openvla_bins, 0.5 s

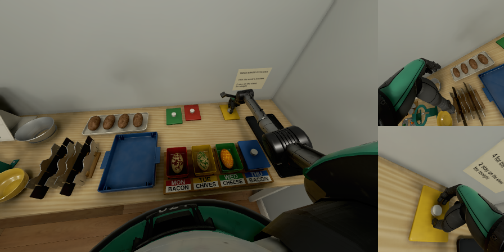R 278 -112 841, 0 63 77, 17 -76 62, 45, tips 15 17 124, 23 76 125, 6 77 125, -10 40 66, -21 39 60. L -483 -131 268, 0 64 77, 21 75 -63, 96, tips 15 12 123, 21 -106 124, 4 -106 125, -13 -107 122, -28 -104 102. Base. Head -12 50. Camera 609, 0 -63 -77

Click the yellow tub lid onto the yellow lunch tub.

128 131 131 128 128 128 96 128 132 128 128 124 128 128 124 128 128 128 128 128 128 128 128 128 128 128 128 128 255 128 128 128 128 128 128 128 128 128 128 128 128 128 128 128 128 128 128 128 128
